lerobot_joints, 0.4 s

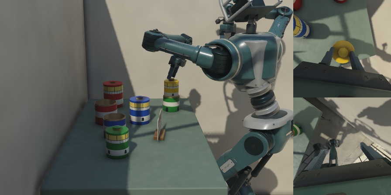R joints -6 120 27 114 -55 95 -146, 340 -341 335, 0 0 -100, 0 -100 0, 110. L joints 104 22 -97 110 -99 88 -77, 446 48 194, 34 9 -93, 26 -97 1, 49. Torso joints 311. Base. Camera -741 1547 602, 65 -71 -27, -74 -67 0
{"right_j1.pos": -5.6, "right_j2.pos": 119.7, "right_j3.pos": 27.4, "right_j4.pos": 113.6, "right_j5.pos": -54.6, "right_j6.pos": 95.0, "right_j7.pos": -146.0, "right_grip.pos": 100, "left_j1.pos": 104.2, "left_j2.pos": 22.1, "left_j3.pos": -97.0, "left_j4.pos": 109.9, "left_j5.pos": -98.6, "left_j6.pos": 88.2, "left_j7.pos": -77.1, "left_grip.pos": 44, "t1.pos": 310.8, "forward.pos": 0.0, "left.pos": 0.0, "turn_left.pos": 0.0}

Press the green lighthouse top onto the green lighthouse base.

{"right_j1.pos": -5.6, "right_j2.pos": 119.7, "right_j3.pos": 27.4, "right_j4.pos": 113.6, "right_j5.pos": -54.6, "right_j6.pos": 95.1, "right_j7.pos": -146.0, "right_grip.pos": 100, "left_j1.pos": 109.2, "left_j2.pos": 37.5, "left_j3.pos": -93.2, "left_j4.pos": 121.1, "left_j5.pos": -93.2, "left_j6.pos": 92.1, "left_j7.pos": -82.1, "left_grip.pos": 44, "t1.pos": 310.8, "forward.pos": 0.1, "left.pos": 0.0, "turn_left.pos": 0.0}
